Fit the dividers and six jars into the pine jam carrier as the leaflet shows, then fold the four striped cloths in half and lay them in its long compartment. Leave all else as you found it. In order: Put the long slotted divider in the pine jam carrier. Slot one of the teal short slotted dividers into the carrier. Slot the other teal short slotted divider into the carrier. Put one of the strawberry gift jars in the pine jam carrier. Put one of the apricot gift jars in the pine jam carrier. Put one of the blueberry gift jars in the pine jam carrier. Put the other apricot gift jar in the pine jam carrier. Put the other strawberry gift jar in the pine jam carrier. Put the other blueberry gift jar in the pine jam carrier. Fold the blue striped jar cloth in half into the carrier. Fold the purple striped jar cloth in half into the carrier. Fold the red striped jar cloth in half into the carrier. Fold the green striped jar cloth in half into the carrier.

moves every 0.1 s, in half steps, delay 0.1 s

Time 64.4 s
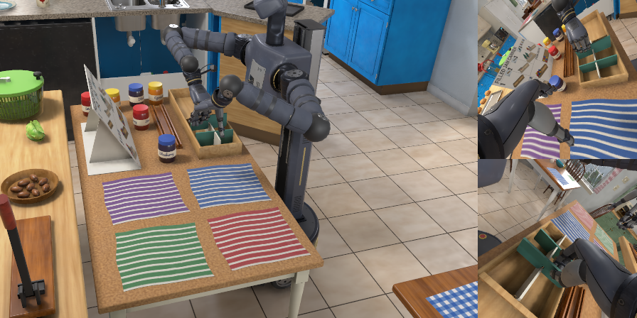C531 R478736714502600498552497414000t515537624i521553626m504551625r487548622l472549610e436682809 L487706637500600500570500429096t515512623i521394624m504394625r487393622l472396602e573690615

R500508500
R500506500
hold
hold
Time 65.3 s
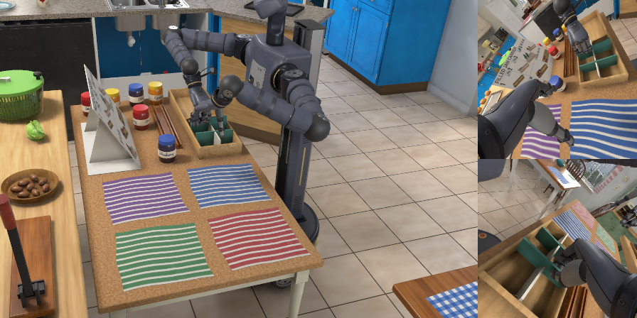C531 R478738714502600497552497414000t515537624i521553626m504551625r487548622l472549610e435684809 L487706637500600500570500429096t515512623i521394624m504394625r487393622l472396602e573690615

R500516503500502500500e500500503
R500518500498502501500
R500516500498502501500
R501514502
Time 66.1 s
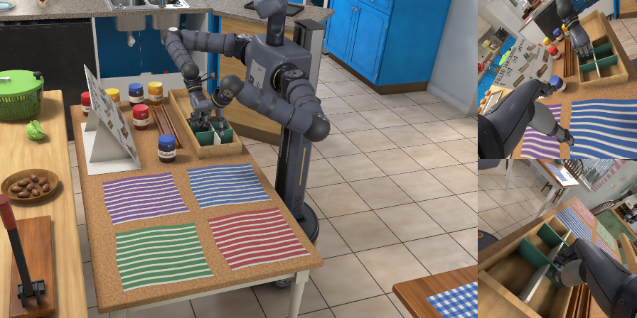C531 R478743714501600496549496413000t515537624i521553626m504551625r487548622l472549610e435686810 L487706637500600500570500429096t515512623i521394624m504394625r487393622l472396602e573690615

Rt500508497i500495498
R500500500t500503499i500498499m500499499
Rt500499500i500501500m500501500r500501500l500501500
Rt500498500i500502500m500503500r500503500l500503500
Rt500497500i500503500m500504500r500504500l500504500
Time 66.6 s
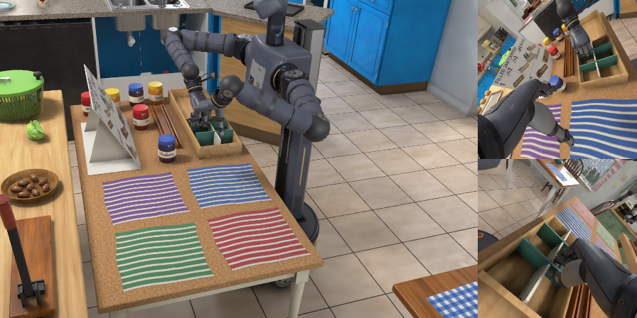C531 R478743714501600496549496413002t515536624i521554626m504551625r487549622l472549610e435686809 L487706637500600500570500429096t515512623i521394624m504394625r487393622l472396602e573690615

Rt500496500i500504500m500504500r500505500l500505500
Rt500491500i500511500m500511500r500514500l500515500
Rt500494500m500511500l500512500
Rt500497500r501508499l500507500
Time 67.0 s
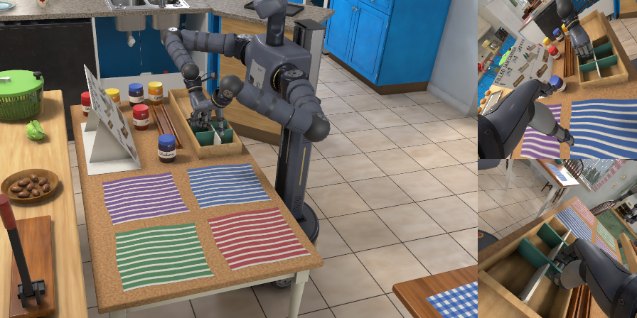C531 R478743714501600496549496413013t515530624i521560625m504558625r487556622l472557610e435686809 L487706637500600500570500429096t515512623i521394624m504394625r487393622l472396602e573690615

R500494500i500504500r500505500l500506500
R500486500r500503500
R501470502
R500454503t500499500m500501500r500501500
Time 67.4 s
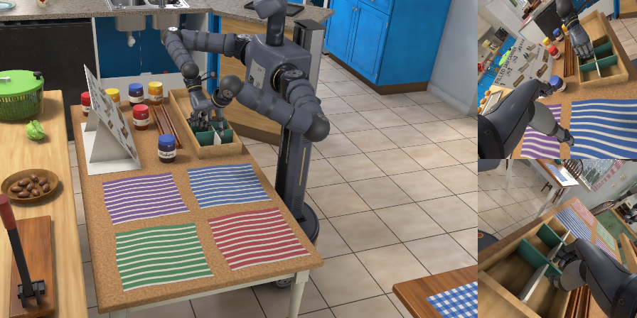C531 R478742714502600496549496413024t515527624i521567625m504566625r487566622l472568610e435685810 L487706637500600500570500429096t515512623i521394624m504394625r487393622l472396602e573690615

R494438502500502500500m500502500r500502500l500501500
R481426503500504500500r500501500e506458513
R457438509500512500500t500494500i500505500m500506500r500506500l500506500e508466527
R429462517502522499500t500497500i500502500m500503500r500502500l500502500
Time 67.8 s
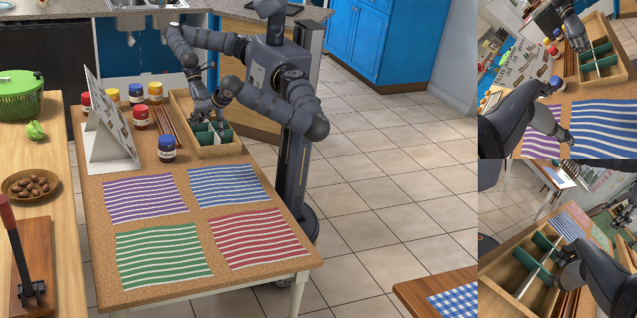C531 R476730715501600496548496412026t515527624i521568625m504568625r487568622l472570610e436679812 L487706637500600500570500429096t515512623i521394624m504394625r487393622l472396602e573690615

R412480521502528499500t500492500i500508500m500508500r500508500l500508499
R404486524503530500500t500496500i500504500m500504500r500504500l500504500
R402488522503530500500t500492500i500508500m500507500r500508500l501508500
R404486521501530502500t500495500m500506500l501506500e511492530
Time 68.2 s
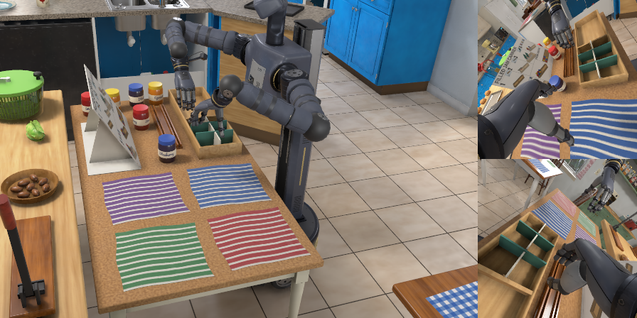C531 R459724719501600497531497405040t515519624i521575625m504575625r487575622l472577609e438677821 L487706637500600500570500429096t515512623i521394624m504394625r487393622l472396602e574689615

R404486521501528502500t500492500i500507500m500507500r500507500l500507500
R402486522503528500500t500493500i500506500m500507500r500506500l500506500
R402486522503530500500t500493500i500506500m501506500r500506500l500506500
R404486521501530502500t500492500i500507500m501507500r500506500l500505499
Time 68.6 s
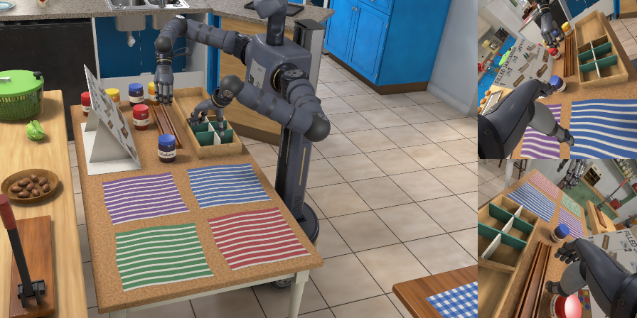C531 R438721723501600498510498400057t515511624i521583625m503583625r487583622l472586610e440677827 L487706637500600500570500429096t515512623i521394624m504394625r487393622l472396602e574689615

R415486519501526502500t500493500i500506500m500506500r500507500l500505498e503492503
R429490517501522502500t500491500i500508500m500506500r500507500e503490503
R450492512501516502500i500507500m500506500r500507500l500507497
R468496506501510502500t500493500i500508500m500508500r500508500l499509496
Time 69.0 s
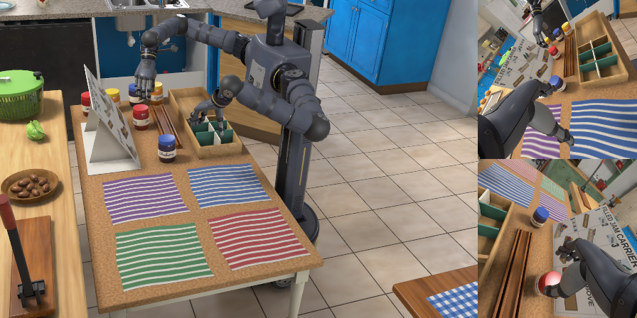C531 R420718727501600499490499401074t515502624i521591626m504591625r487592622l473590609e441676828 L487706637500600500570500429096t515512623i521394624m504394625r487393622l472396602e574690615

R484498503
R496500501500502500500
R500500500
hold
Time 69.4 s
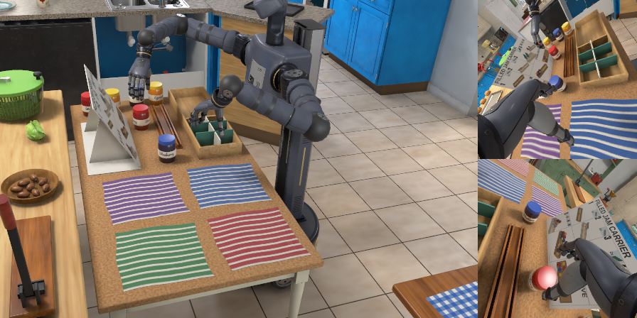C531 R415717729500600500485500401089t515495624i521599626m504599625r487599622l473596607e441675828 L487706637500600500570500429096t515512623i521394624m504394625r487393622l472396602e574689615

hold
Rt500499500
Rt500498500i501502500m500502500r500490500l500502499
Rt500496499i501504499m501504500r500467492l502480503
Rt501495499i502505499m502506500r502445466l506451491
Rt501495499i502504499m502505500r503455451l506446464
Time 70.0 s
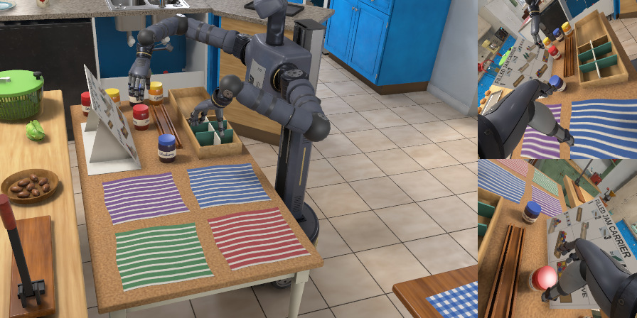C531 R415717728500600500485500401096t515492624i522603625m505602625r487573617l474581610e441675828 L487706637500600500570500429096t515512623i521394624m504394625r487393622l472396602e574689615

Rt500497499r502479460l503469454
Rr501496482l500493467
Rl500501489
Rt500502501i500499500m500499500r500501495l501501495
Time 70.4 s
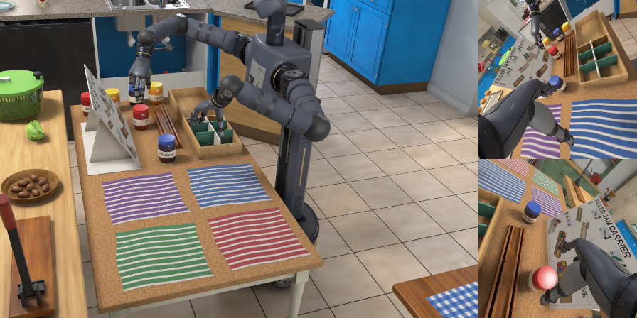C531 R415717728500600500485500401096t515488623i524606624m506606625r490539571l478538563e441675828 L487706637500600500570500429096t515512623i521394624m504394625r487393622l472396602e574689615

R498502501t500510502i500491501m500491500
R497506500i500493501m500489500
R493514501i500494501m500495500
R490522504i500498500
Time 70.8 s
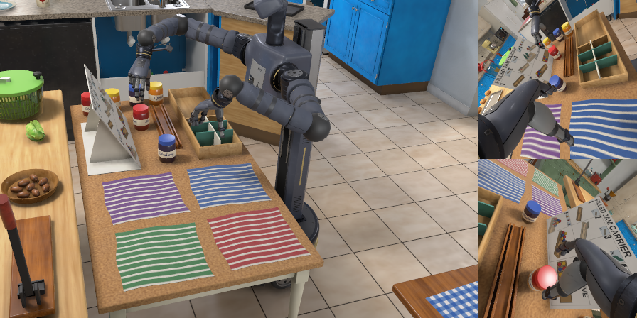C531 R415718728500600500485500401085t515497625i524598625m506597625r490540566l479539560e441676828 L487706637500600500570500429096t515512623i521394624m504394625r487393622l472396602e574689615

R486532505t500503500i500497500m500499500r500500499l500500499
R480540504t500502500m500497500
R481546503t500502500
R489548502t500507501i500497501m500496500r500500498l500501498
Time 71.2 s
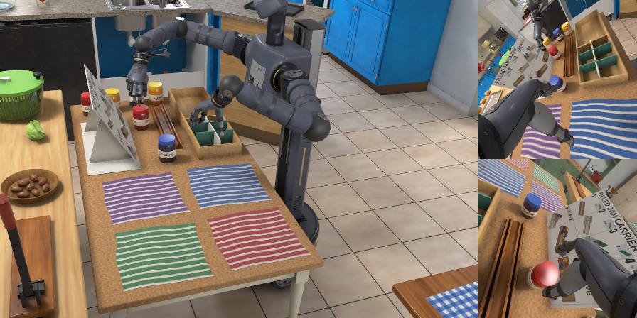C531 R411726729500600500485500401080t515500625i524595626m506595625r490540566l479539559e440679828 L487706637500600500570500429096t515512623i521394624m504394625r487393622l472396602e574689615

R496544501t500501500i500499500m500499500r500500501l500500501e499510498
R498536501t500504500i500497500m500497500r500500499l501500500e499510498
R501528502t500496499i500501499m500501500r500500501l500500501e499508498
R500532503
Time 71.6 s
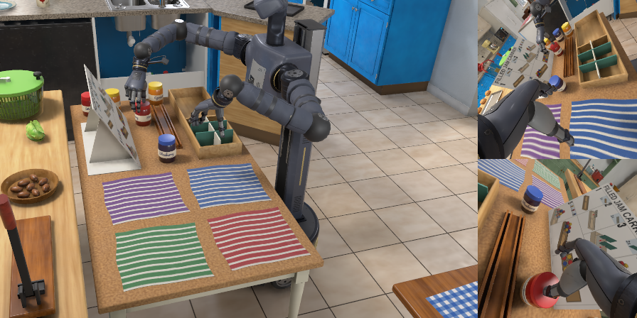C531 R410732729500600500485500401076t515501625i524592626m506592625r490540565l479539559e440682828 L488706637500600500570500429096t515512623i521394624m504394625r487393622l472396602e573690615

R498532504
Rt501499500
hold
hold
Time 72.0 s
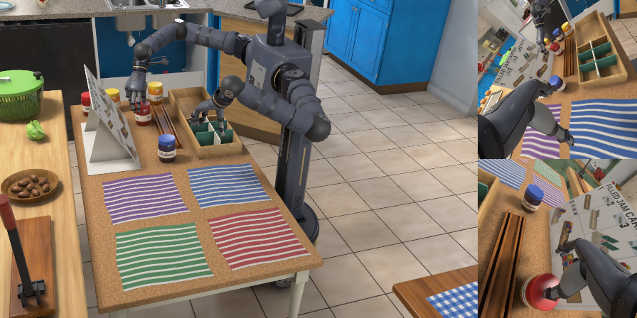C531 R410732729500600502485502401081t514498624i524594625m506594625r490540566l478539559e439681826 L488706636500600500570500429096t515512623i521394624m504394625r487393622l472396602e574690615

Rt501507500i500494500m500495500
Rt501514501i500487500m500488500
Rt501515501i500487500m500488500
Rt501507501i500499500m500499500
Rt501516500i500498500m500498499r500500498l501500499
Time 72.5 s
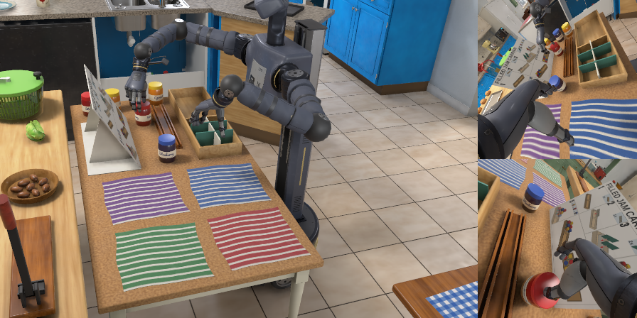C531 R410732729500600502485502401066t514501624i524582625m506583625r490540566l478539559e440681826 L488706637500600500570500429096t515512623i521394624m504394625r487393622l472396602e573690615

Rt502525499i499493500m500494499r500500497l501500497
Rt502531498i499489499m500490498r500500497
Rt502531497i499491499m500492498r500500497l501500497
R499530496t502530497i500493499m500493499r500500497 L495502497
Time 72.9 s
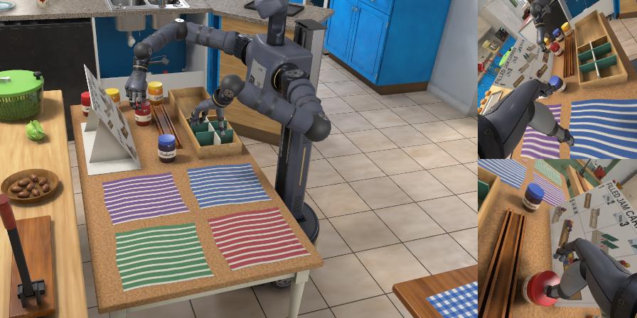C531 R410732730500600502485502401055t515506624i523576625m506577624r490540563l479539557e440681827 L488706637500600500570500429096t515512623i521394624m504394625r487393622l472396602e573690615

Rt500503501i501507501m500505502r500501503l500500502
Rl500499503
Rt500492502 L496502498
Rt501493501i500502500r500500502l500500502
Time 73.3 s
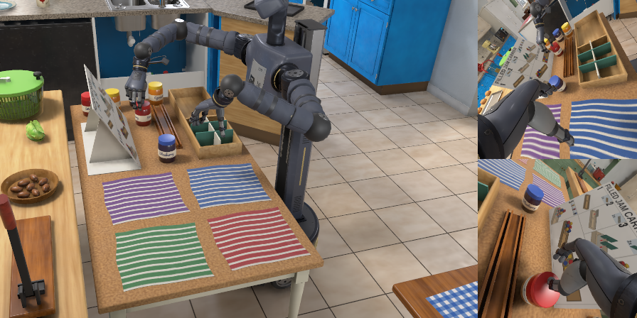C531 R410732729500600501485501401043t515519624i524577625m506578625r490540564l479539558e440681827 L488706637500600500570500429096t515512623i521394624m504394625r487393622l472396602e574690615

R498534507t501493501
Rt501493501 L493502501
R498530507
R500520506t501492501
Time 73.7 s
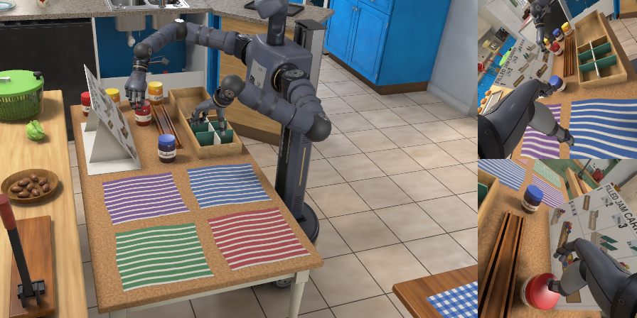C531 R410732729500600501485501401047t515517624i524579625m506580625r490540566l479539559e440681827 L488706637500600500570500429096t515512623i521394624m504394625r487393622l472396602e574690615

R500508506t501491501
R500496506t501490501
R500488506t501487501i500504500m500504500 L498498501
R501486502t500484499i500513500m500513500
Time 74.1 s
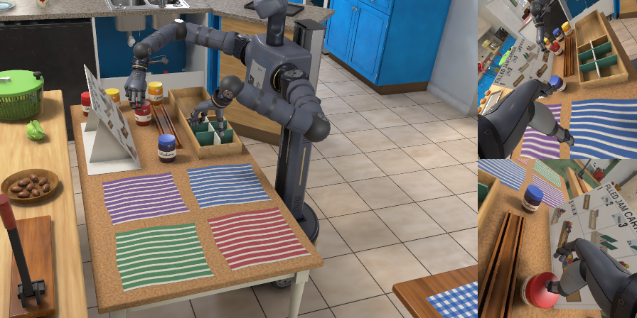C531 R410732729500600501485501401053t516511625i524579625m506580625r490540566l479539559e440681827 L487706637500600500570500429096t515512623i521394624m504394625r487393622l472396602e573690615

R503488500t499485499i500518500m500519500
R502490499t499491500i500514500
R498490501t500497500
R500490506t500501500
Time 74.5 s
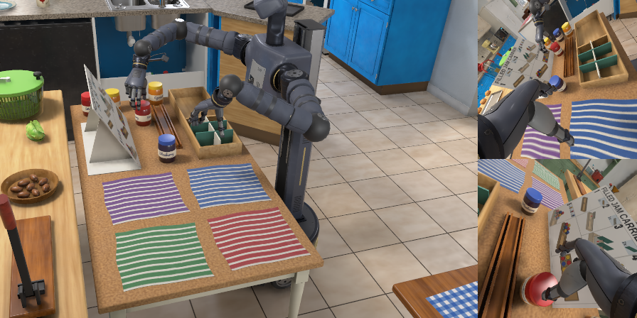C531 R410729730500600500485500401089t515493624i524597626m506598625r490540566l479539559e440681828 L487706637500600500570500429096t515512623i521394624m504394625r487393622l472396602e573690615

R501492513
R502496517
R500498518
R500500518
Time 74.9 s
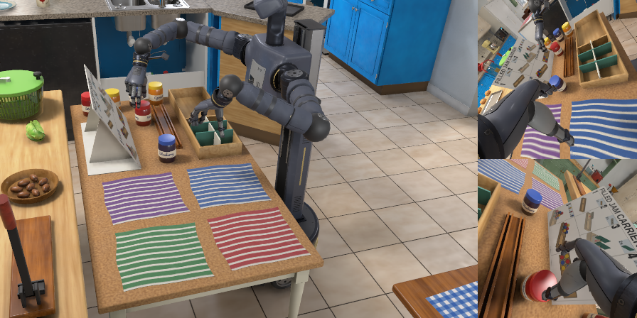C531 R410728732500600500485500401090t515495624i524599626m506599625r490540566l479539559e441680830 L487706637500600500570500429096t515512623i521394624m504394625r487393622l472396602e573690615

R502500520
R502500520
R502500520
R502500517
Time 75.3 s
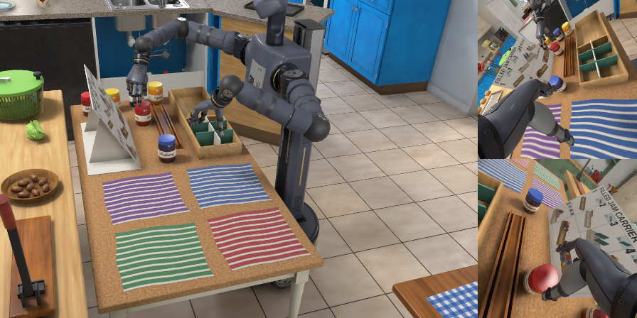C531 R410727736500600500485500401090t515494624i524599626m506599625r490540566l479539559e442681833 L487706637500600500570500429096t515512623i521394624m504394625r487393622l472396602e573690615

R502500511
R501500507
R500500506
hold
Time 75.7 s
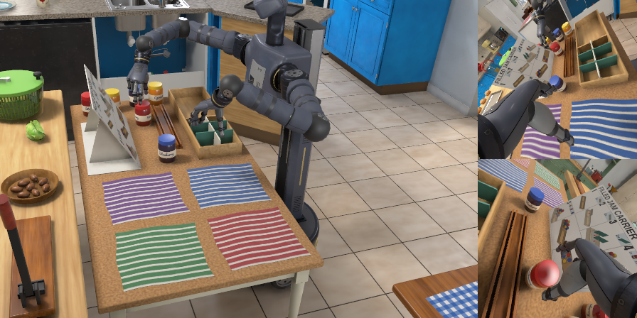C531 R411727739500600500485500401090t515494624i524599626m506599625r490540566l479539559e443681836 L487706637500600500570500429096t515512623i521394624m504394625r487393622l472396602e573690615

hold
Rt500501500m500499500
R500504500t500502500
R500510500t500510502i500496501m500495501r500500498l500500499
R500520500t500502500i500499500m500499500r500499500l501500500
